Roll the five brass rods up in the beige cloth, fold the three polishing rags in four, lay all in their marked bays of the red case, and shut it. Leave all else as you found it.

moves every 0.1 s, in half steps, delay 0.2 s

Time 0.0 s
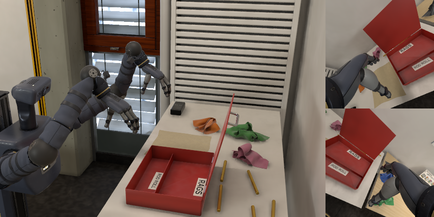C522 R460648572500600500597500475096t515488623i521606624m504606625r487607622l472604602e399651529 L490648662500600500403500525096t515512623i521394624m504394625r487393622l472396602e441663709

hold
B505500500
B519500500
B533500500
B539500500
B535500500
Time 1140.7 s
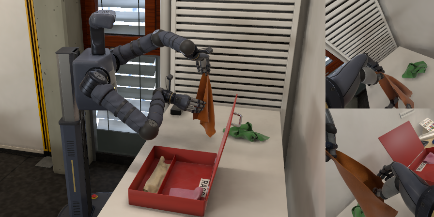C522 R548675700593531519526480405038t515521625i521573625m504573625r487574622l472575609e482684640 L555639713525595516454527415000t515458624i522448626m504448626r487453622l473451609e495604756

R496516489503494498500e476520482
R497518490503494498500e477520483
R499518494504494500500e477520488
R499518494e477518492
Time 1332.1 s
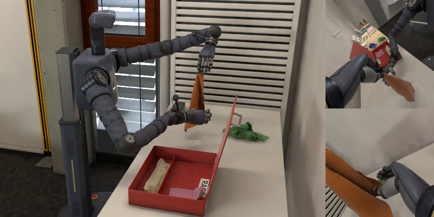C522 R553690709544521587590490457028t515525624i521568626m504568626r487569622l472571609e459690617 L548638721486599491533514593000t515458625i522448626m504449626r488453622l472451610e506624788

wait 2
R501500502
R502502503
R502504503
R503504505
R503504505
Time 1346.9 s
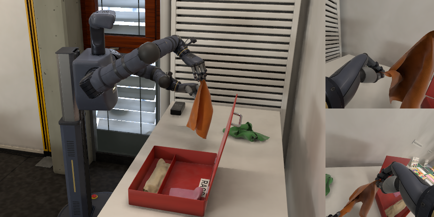C522 R547638693532594492553475419000t515544623i522555625m504553624r487549622l473552610e484596643 L548678721550553431413532462000t515458625i522448626m504448626r488453622l472451610e488674823

R505496504498522501500e495478544 L495516482489478497500
R506496503501522502500 L496516484486478496500
R505496504501522502500e500490539 L496516484486478496500
R504498502499520503500e497486543 L496516481489478497500
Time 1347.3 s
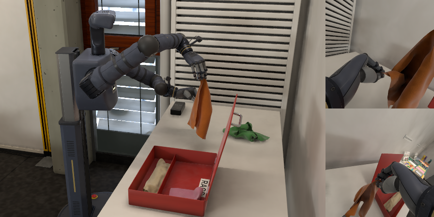C522 R548638693529595487539475411000t515544623i522555625m504553624r487549622l473552610e483591653 L547681718562545436422530445000t515458625i522448626m504448626r488453622l472451610e488683814

R504496502499522503500 L496516481489478497500
R504496502501522502500 L496514481486478496500
R505498504500522500500e507506533 L498514480486476496500
R506498503498522501500e502500540 L498514480489476497500
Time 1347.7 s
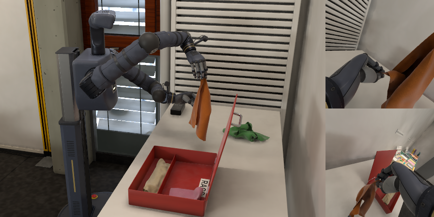C522 R549637694525595482524476406000t514544622i522555625m504553624r487549622l473552610e483589661 L547684714573538443433525430000t515458625i522448626m504448626r488453622l472451610e488691802

R505498504499522503500 L496514481489478497500
R503496505501520502500 L497512483488480495500
R504498502500516500500 L498508485489484497500
R503500501500512500500e501504522 L499506489493488500500
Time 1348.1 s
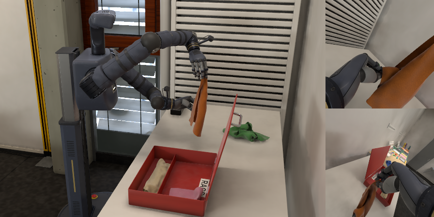C522 R550637695520596478508476403000t514544622i522555625m504553624r487549622l473552610e485591669 L547687710583530454447520417000t515458625i522448626m504448626r488453622l472451610e486696790

L499504494497492499500
R498496501500502500500
hold
hold
